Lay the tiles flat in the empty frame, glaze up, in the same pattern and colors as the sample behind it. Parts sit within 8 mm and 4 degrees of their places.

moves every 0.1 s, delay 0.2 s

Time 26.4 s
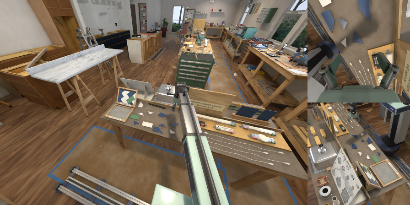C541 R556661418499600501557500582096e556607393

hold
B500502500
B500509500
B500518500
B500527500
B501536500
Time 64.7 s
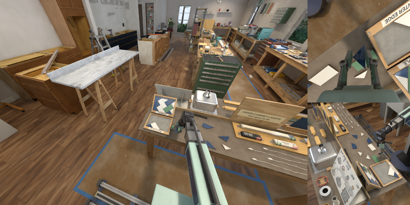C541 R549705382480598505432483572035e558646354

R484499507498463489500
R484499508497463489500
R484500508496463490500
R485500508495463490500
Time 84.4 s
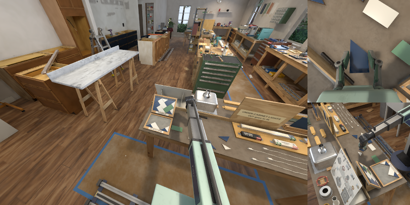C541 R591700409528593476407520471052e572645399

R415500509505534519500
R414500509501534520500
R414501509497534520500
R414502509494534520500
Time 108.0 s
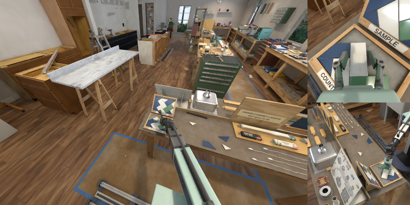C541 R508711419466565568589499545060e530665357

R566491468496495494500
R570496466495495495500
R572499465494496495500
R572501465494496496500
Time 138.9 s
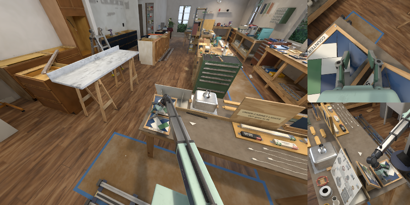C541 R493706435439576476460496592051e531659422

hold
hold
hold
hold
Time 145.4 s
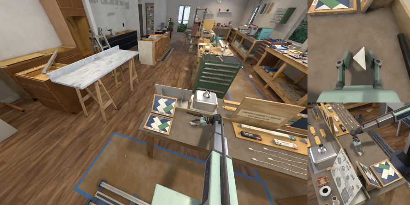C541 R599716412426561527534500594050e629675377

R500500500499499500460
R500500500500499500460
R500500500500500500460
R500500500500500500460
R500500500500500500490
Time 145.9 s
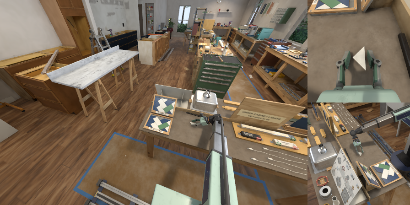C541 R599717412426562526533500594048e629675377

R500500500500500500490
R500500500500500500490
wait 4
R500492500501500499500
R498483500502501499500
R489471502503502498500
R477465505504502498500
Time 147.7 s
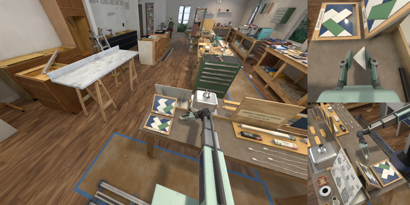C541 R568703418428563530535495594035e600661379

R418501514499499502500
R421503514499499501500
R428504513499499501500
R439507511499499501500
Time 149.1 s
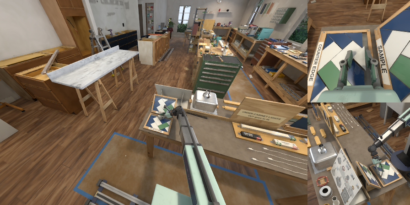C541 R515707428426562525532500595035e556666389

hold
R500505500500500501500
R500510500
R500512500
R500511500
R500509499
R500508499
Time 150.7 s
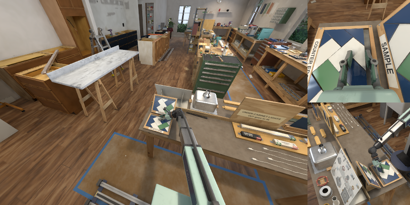C541 R515713427425561525532500595035e555671389

hold
hold
hold
R501493500501499499500
R502484500502498498500
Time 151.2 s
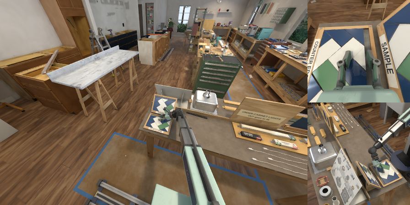C541 R515713427425561525532500595044e555671389

R506471500504498496500
R513461501505497494500
R529456501506498491500
R546457503505499489500
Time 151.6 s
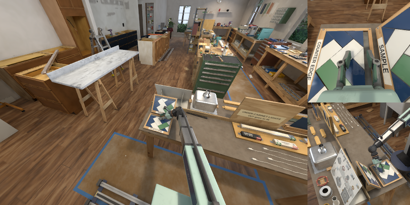C541 R516707427426563525530497595044e556667389

R562468503503501487500
R572481503501503487500
R578493504499504487500
R579498503498504488500
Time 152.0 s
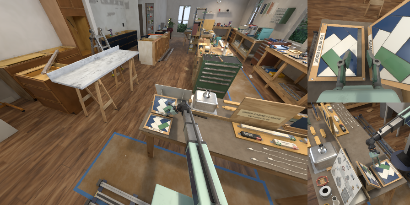C541 R531695428435570528528488595044e563652387

R579501504497503488500
R578502503496503488500
R579502503495504487500
R580501503494504487500
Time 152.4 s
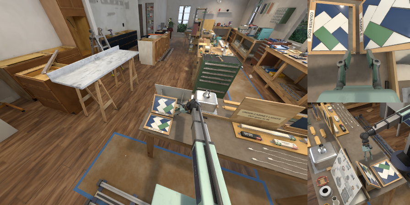C541 R553694429444578529531486594044e579646388

R581501503494504487500
R581502503494504488500
R581502503493504488500
R581501503493504488500
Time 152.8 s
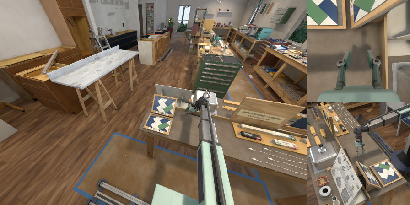C541 R583694430459587526533488594044e596643391

R581501503492504488500
R581501503492504488500
R580502503491504489500
R577503503491503490500
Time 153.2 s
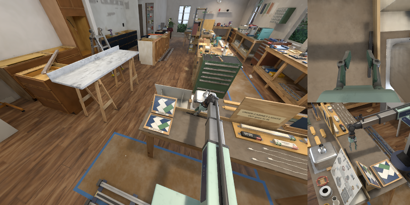C541 R609694431472594520536491593044e613640396

R569505502491503491500
R558507502492502492500
R542509501493502494500
R529511501494501496500
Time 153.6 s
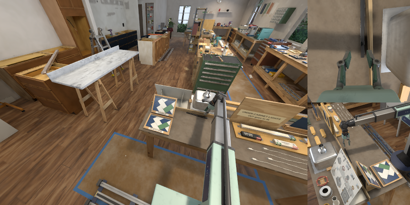C541 R631695431482597512538495592044e630638402

R516508500
R507505500
hold
hold
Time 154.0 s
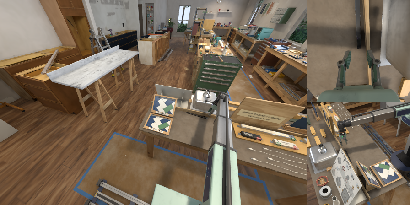C541 R643698432487599506539500592044e639640407

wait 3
R499505500500500500480
R499511500
R499517500
R499519501
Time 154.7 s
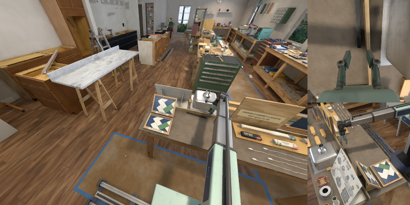C541 R644699432487599505539500592044e639641407

R500519501
R500520500
R500520500
R500521500
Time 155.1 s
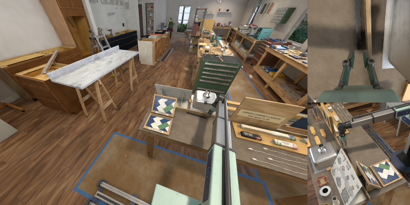C541 R643704432487599505539500592024e638646407

R500519500
R500518500
R500516500
R500514500
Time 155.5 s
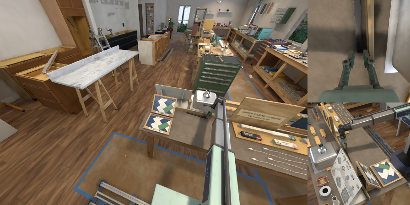C541 R643711432487599505539500592024e639652407

R500509500
hold
hold
hold
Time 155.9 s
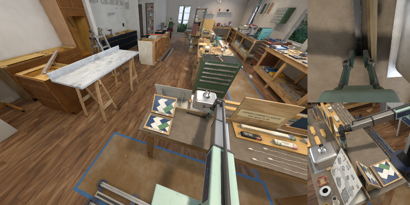C541 R643716432487599505539500592024e639656407

R500500500500500500476
hold
hold
hold
hold
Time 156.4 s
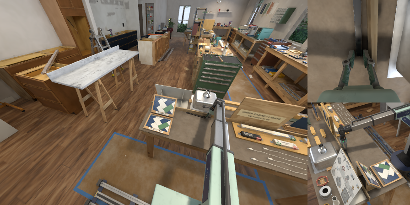C541 R643716432487599505539500592020e639657407

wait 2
R498500496
R497500491
R496500487
R495500485
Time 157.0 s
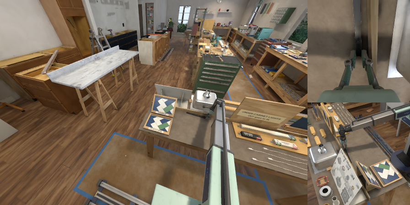C541 R643716431487599505539500592016e638656407

R495500485
R495500484
R495500485
R496500486
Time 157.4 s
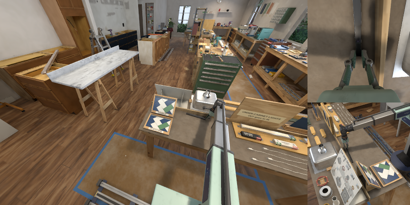C541 R641716427487599505539500592016e637656403

R497500491
hold
hold
hold
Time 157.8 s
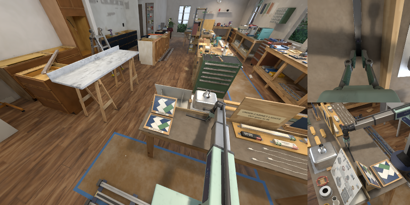C541 R640716422487599505539500592016e635656398

R500500500500500500510
R500500500500500500508
hold
hold
hold
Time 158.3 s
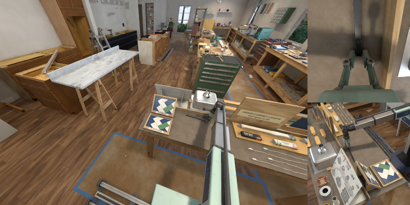C541 R640716422487599505539500592024e635656398

hold
R499494500502501502500
R498487500503501504500
R495478502507502510500
R490471505509503516500
R481467509512503523500
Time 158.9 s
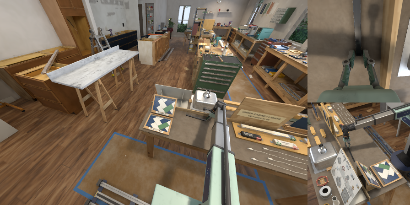C541 R640715422486599507540499592024e636655397

R470467514514502528500
R460471518515500532500
R457477520515499533500
R459483519513498530500
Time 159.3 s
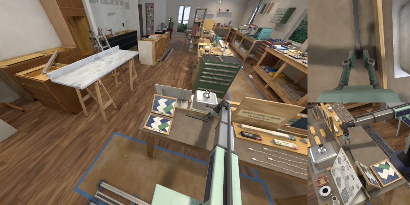C541 R634705425465592519543498590024e641650393

R463488517511498526500
R472493513508499520500
R481497509505499515500
R489499505503499509500
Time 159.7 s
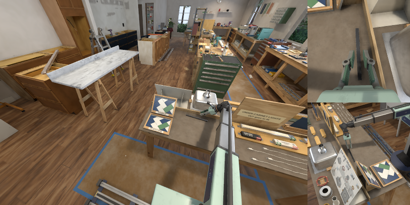C541 R621699431437571531542499591024e644655393

R495501502
hold
hold
hold
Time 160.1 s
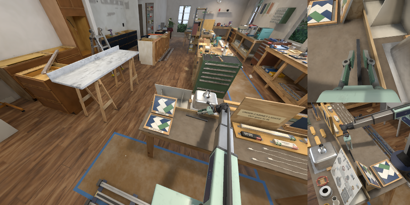C541 R616698433428561533541500591024e644659394

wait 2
R500508500
R500516499
R500526499
R500531499500499500500
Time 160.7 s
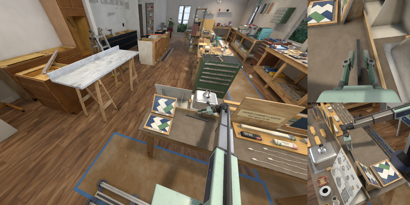C541 R616698433427560533541500591024e644660394

R500533499
R501532499
R501526499500499500500
R500521499
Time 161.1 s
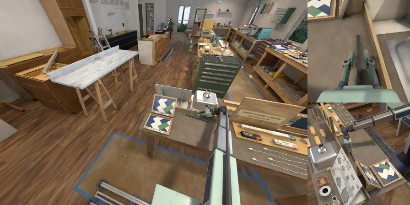C541 R616708433427560533541500591024e644668394

R500513500
hold
hold
hold
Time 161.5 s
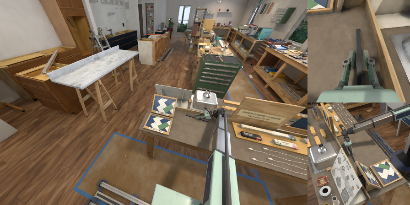C541 R616715433427560532540500592024e645675394

hold
R500500500500500500476
hold
hold
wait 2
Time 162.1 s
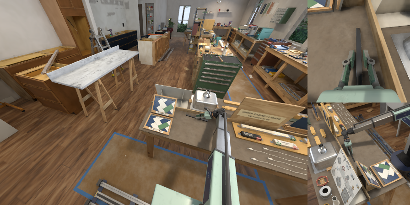C541 R616716433427560532540500592024e645675394

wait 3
R500492500
R499483499501501499500
R495469494503502498500
R488459488504503497500
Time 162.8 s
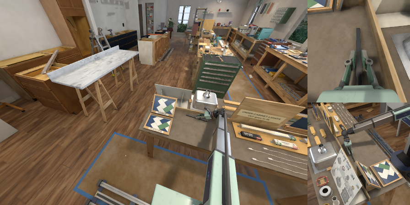C541 R616715433427560532540500592016e645675394

R472454481505503497500
R455457477504502498500
R438466477
R428478480
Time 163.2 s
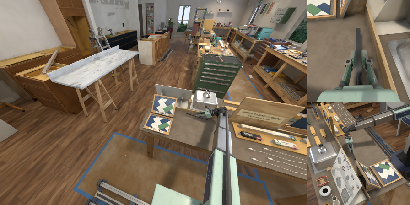C541 R613704430430561536542495591016e640664389

R425487486
R426493491500499500500
R426497496500498500500
R423500499500497501500
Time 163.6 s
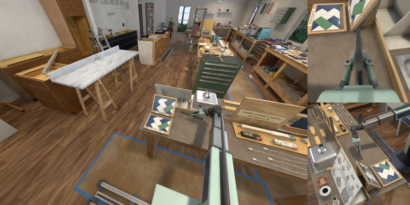C541 R591695423431561538543493590016e619656380

R421503503500496501500
R419505506499496502500
R419507510499495502500
R419509514499495502500
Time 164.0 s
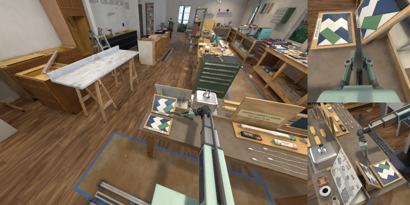C541 R566695422429561536541493591016e598655379

R421512517498495501500
R424516519498496501500
R434519519498496501500
R445521518498497501500
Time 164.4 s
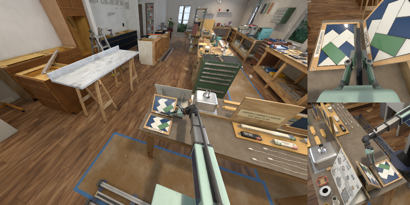C541 R540697427426560531536495593016e576658385

R462520514498498501500
R476519509497499501500
R488513504
hold
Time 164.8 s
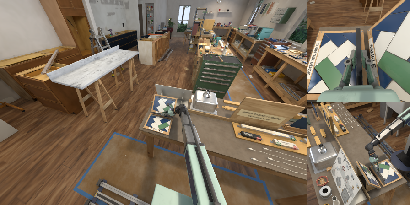C541 R520704433425560527532498595016e560664393

hold
hold
hold
hold
hold
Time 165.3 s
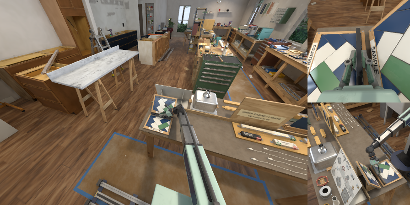C541 R517707434424560525532500595016e558667395

hold
R501504500
R502509500
R502511500501501500500
R501510501
R500508500
R500507500
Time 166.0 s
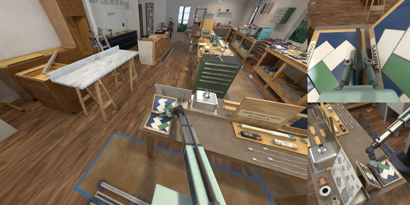C541 R517709434424560526532500595016e558669395

R500507500
R500506500
R500504500
R500502500
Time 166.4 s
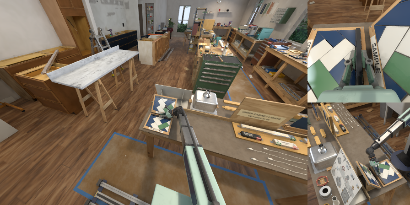C541 R517712434425560527533499595016e558671395

hold
hold
R500500500500500500510
R500500500500500500508
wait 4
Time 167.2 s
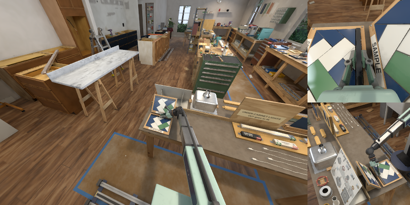C541 R517713434425560527533499595016e558672395

hold
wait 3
R500492500500500500540
R500483499501499500540
R502470495502499499540
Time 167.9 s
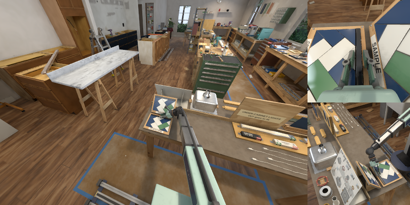C541 R517713434425560527533499595024e558672395

R504459489
R509450476501499499500
R514445464500499498500
R519447452499499498500
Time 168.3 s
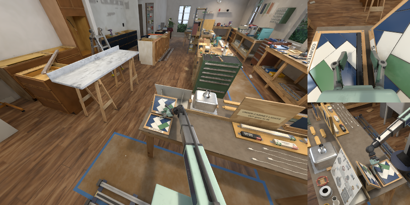C541 R518705432425560527532497595065e558665393

R521452446498500498500
R521461447497501498500
R519470453
R514480463498501499500
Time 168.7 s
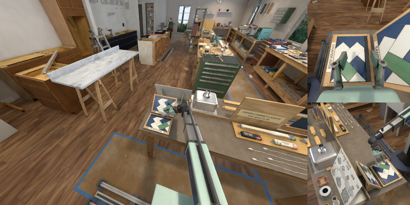C541 R523688419426562526531497595065e562649380

R511488474498501499500
R506495485
R503498493
hold
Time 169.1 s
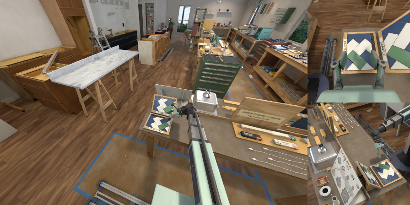C541 R528680406427564526532499595065e566641366

hold
hold
hold
hold
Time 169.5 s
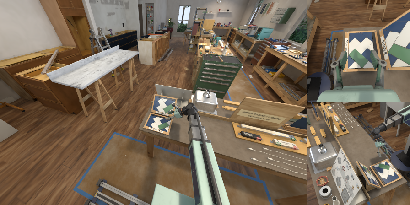C541 R529679404428564525533500594065e566640365

hold
hold
hold
hold
